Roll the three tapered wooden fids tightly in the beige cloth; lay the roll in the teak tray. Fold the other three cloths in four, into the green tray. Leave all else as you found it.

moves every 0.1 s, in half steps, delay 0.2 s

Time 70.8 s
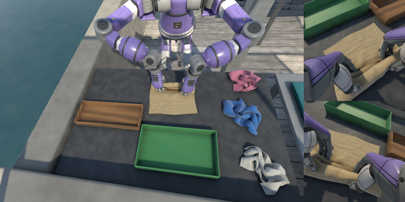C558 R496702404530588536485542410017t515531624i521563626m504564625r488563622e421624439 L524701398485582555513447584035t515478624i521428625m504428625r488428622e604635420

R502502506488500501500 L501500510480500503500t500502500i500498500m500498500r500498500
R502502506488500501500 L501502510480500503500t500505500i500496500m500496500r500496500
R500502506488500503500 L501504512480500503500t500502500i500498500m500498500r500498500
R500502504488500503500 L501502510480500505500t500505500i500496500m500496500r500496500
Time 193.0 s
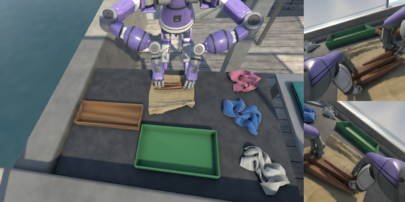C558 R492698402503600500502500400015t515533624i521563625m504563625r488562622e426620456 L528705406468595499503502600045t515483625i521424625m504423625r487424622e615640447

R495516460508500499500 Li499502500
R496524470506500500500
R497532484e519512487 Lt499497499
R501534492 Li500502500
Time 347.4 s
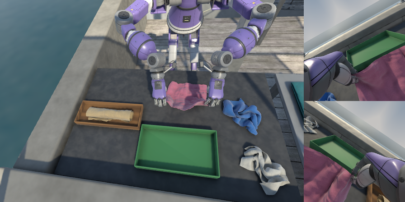C558 R495680359506599490494490401000t516545622i522556625m504554624r488551622e448620448 L550680355486599491506509599000t513458625i522450626m504450625r487453622e615621433

R504516550484500501500 L505514548482500501500
R505514548482500501500 L505514548482500501500
R502514550482500501500e470518528 L502516550484500501500
R502516550482500501500e472522528 L500516550482500503500
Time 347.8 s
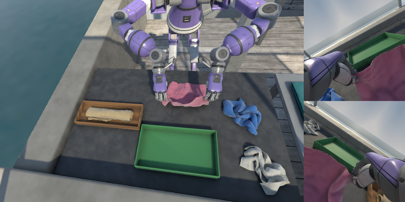C558 R496682368506598480494480402000t516545622i522556625m504554624r488551622e441623453 L551682364486597481506520598000t513458625i522450626m504450625r487453622e623624436

R502518550482500501500m500496498e476526526 L500518550482500501500
R503520548482500501500e480530525 L503520548482500501500
R503518546482500501500e482526523 L503518546482500501500
R503522546482500501500 L503522548482500501500
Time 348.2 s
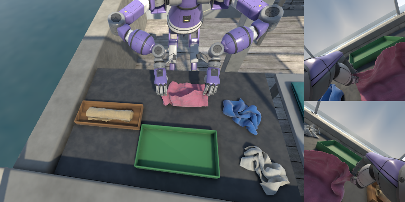C558 R496685377505595468494468405000t516545622i522556625m504554624r488551622e435628459 L552685373484594469506532595000t513458625i522450625m504450625r487453622e629630440

R501522544482500501500 L503522546482500501500e509530513
R503526546482500501500 L503524546482500501500
R503526544482500501500 L501524542482502501500
R503526542482500501500 L501526542482502501500
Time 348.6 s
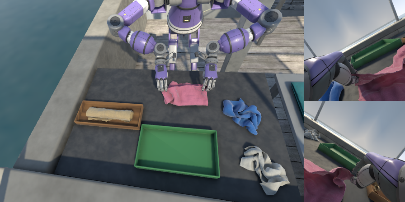C558 R497689387504588453494454412000t516545622i522556625m504554624r488551622e432635464 L553690384484588455505546589000t513458625i522450625m504450625r487453622e632636443

R502520532486500501500 L502522532486500501500
R500516522490500501500 L500516522490500501500
R499508510 L499506510
hold
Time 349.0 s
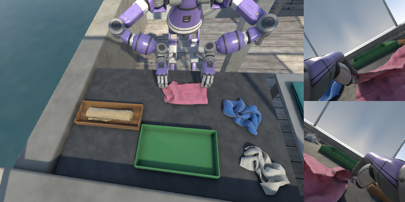C558 R498694396504582443494443418000t516545622i522556625m504554624r488551622e431642468 L553694392483582445506557582000t513458625i522451625m504450625r487453622e634644446

R500500500
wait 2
R504502506498502500500 L504504502498500500500
R505506512496502500500 L510508505496502500500e506500504
R509512517494504502500 L514514507494504500500e511502509
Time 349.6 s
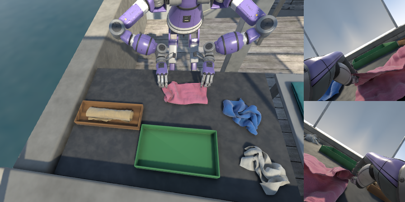C558 R498695397503581441494441419000t516545622i522556625m504554624r488551622e431643469 L553695393482580443505559581000t513458625i522451625m504450625r487453622e634645447

R511514521492506501500e515518493 L513514509492506501500e513508513
R510516523492506501500 L513518509492506501500e513508515
R508514523492504499500 L513518509492506501500
R508516523494504500500 L513518511492504501500
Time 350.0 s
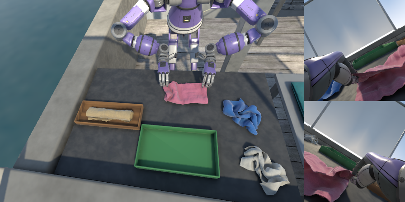C558 R499697401501578437492437423000t516545622i522556625m504554624r488551622e433647468 L556698395480577440508563578000t513458625i522451625m504450625r487453622e636646449

R508516523494504502500 L511516511494504502500
R508516523494504502500 L511516511494504500500
R508516523494504500500 L511516511494502500500
R507516521494502500500 L509518511494502502500
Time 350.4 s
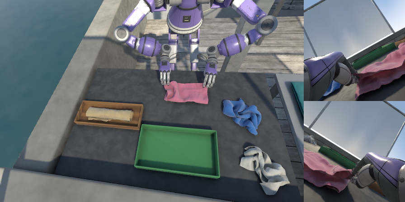C558 R501700406498574433490433426000t516545622i522556625m504554624r488551622e435652468 L558701397478574436510567574000t513458625i522451625m504450625r487453622e638648452

R505516520494502502500 L507516511494502502500
R503514516494502502500 L505512508
R503510512e506506496 L504508506498500500500
L502504502498500500500
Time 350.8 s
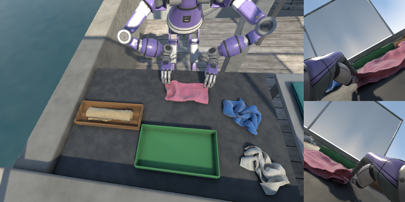C558 R502703409497572430489431429000t516545622i522556625m504554624r488551622e437657469 L560704399476571434511570571000t513458625i522451625m504450625r487453622e639651454

hold
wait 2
Rt501513494i498489496 Lt504477490i498513494m500506497r500499500
R500500498t500504498i499494498m501500500r500503500 L500500498t503486495i498507497m500503498r500497500
R500498496t500494502i499500500m500504501r500507500 L500498496t502501499i499494501m500495500r500490500
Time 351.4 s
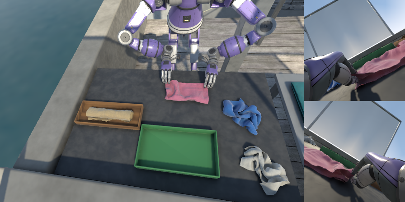C558 R503704411496571429489429430000t516545622i522556625m504554624r488551622e438658468 L560705400476570433511571570000t513458625i522451625m504450625r487453622e639652455

Rt500490502i500503500m500505501r500508500 L500496496t501501500i496496500m500498500r500495500
R500496498t500487502i500506500m500508501r500508500 L500496498t502508500i498491499m500493500r500492500
R500494500t500492501i500504500m500504501r500503500 L500494500t502505500i498496499m500497500r500498500
R498492506502500500500t500494500i500505500m500505500r500505500 L501492508t502510500i498490499m500493500r500493500
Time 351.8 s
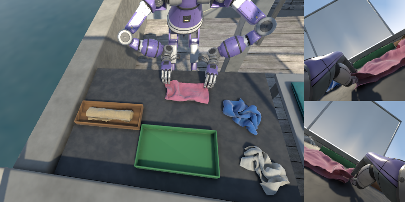C558 R503704410496571429489429430001t515540623i521556625m504557625r488557622e438658468 L560705399476570433511571570000t514459624i522447626m504446625r487446622e639651455

R495492516506500498500m500502500 L505490520504500500500t500504500i500497500m500498500r500497500
R492490526512500499500t500496500i500504500m500504500r500505500 L512488531508500499500t500507500i501493500m500493500r500492500e517484509
R490484527516500497500 L516484535512500499500t499503500i501498501m500496500r500496500e523476514
R485472515522498498500t500497500i500503500m500504500r500504500 L517474521518504495500t500506500i500494501m500493500r500493500e529460514
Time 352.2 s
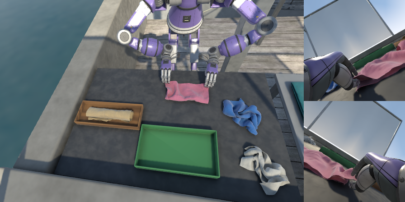C558 R502703412497572431489431429017t515531624i521563625m504563625r488563622e437657469 L561704401476571434511570571012t516467624i520439625m504440625r487441622e641651456

R486462501526498496500t500497500i500503500 L516464503525506494500t500503500i500498500m500497500r500497500
R486458493528498496500 L512458495529508492500t500504500i500496500m500496500r500496500
R491458491526496498500t500498500i500502500m500502500r500502500 L508456495529510492500t500502500i500498500m500498500
R491456491526496498500 L506456494529514490500t500502500i500497500m500498500r500497500
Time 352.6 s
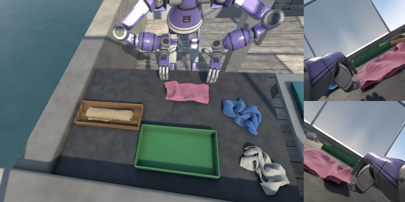C558 R500698416499582443488443419024t515527624i521566625m504567625r488567622e431650472 L564699406477580444514560579023t515472624i521434625m504434625r487434622e647643458

R493456491528496498500t500498500i500502500e482442501 L502460494527514490500t500502500m500498500
R493458487528494498500m500501500e486440499 L501462490527514490500
R493458483528494498500m500501500r500501500 L499464486525514488500t500502500i500499500r500499500
R491462479530496500500 L497468482525514486500
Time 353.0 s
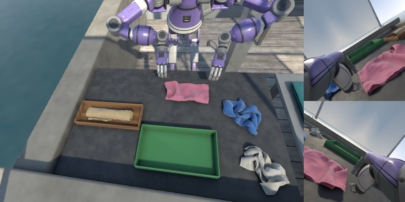C558 R498689415502592460489460409028t515526624i521568625m504568625r488569622e427639473 L566690405479591463525542587028t515474624i521432625m504432625r487431622e651630460

R494462477530494500500t500499500m500501500r500501500 L495468480523516486500i500499500m500499500r500499500e483430479
R494466475530494498500e500480496 L496470478523518486500e476432476
R494464472528494498500i500501500e507462488 L496470474521518485500e467436478
R494466470528494500500 L492474469519518485500e466448474
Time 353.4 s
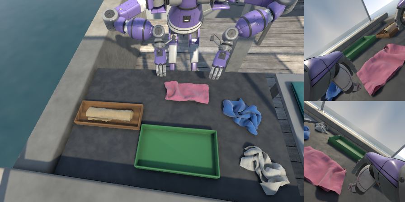C558 R497681411504598480493481402030t515524624i521569625m504569625r488570622e425628472 L565683402486597482539523589030t515476624i521431625m504431625r487430622e649617457

R494468468528494502500 L490476467519518483500e464460471
R496470468528494500500 L488478467519520483500e458464469
R498472468526492500500 L486480467517520483500e458472469
R500478474520494499500 L490484473511516487500e470490476
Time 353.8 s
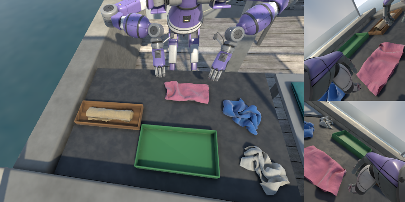C558 R495674406505600499497499400031t515524624i521570625m504570625r488570622e428621468 L564678397494600495551507586031t515476624i521430625m504430625r487430622e642606452

R499486482512496501500 L493490483509510493500e481504483
R501494492506498500500 L496496494504506496500
hold
L500502502500500500500
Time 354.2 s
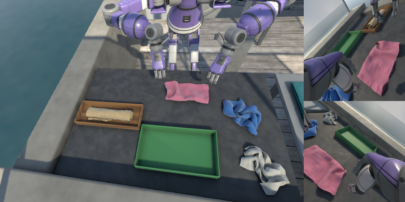C558 R495669401505598517502517401031t515524624i521570625m504570625r488570622e431617463 L562674391505600507561492578031t515476624i521430625m504430625r487430622e635603447

hold
hold
hold
L498500500500508500500
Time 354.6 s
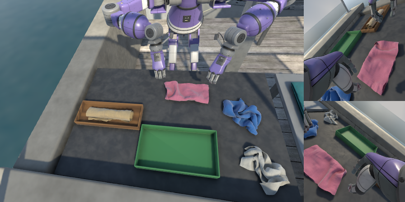C558 R495668400505598518502517402031t515524624i521570625m504570625r488570622e432617463 L562674391506600507562491578031t515476624i521430625m504430625r487430622e635603446

R498500500 L494502498500516502500
L494506498498524504500
R496500502 L492510497498528504500r500501500
R494500502498498500500 L492514497500530504500t500496500i500502500m500501500
